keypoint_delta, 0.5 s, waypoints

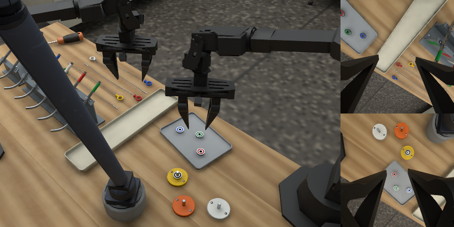R 59 541 524, -2 98 -22, -100 0 8, 38. L -111 526 690, 0 100 -5, -99 1 15, 66. Camera 694, -1 70 72, 100 1 0

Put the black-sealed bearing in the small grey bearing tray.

R455570477503495485503497483 L500500500500500500500500500
